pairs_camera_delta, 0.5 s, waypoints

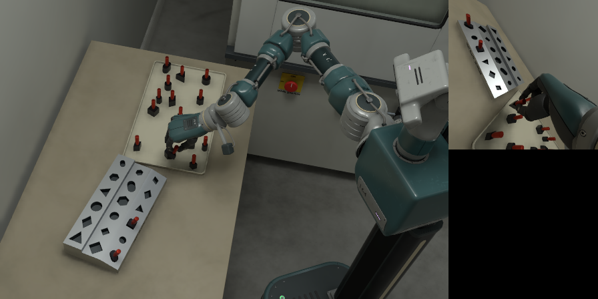R -136 -3 1624, -31 45 84, -94 -1 -34, 1, tips 16 34 124, 16 57 125, 7 44 67, -10 41 60, -21 40 54. Base. Camera 2213, 10 -61 -79

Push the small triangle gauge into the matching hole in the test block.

position x=-45 y=+98 z=-68 rotation rx=+3.8 ry=-12.1 rz=-7.3 grip=-1 thumb thumb_x=+1 thumb_y=+6 thumb_z=-2 index index_x=+1 index_y=-6 index_z=-2 middle middle_x=+0 middle_y=+0 middle_z=+1 ring ring_x=+0 ring_y=+0 ring_z=+1 little little_x=+0 little_y=-1 little_z=+0 | base forward=+0 left=+0 turn_left=+0.0
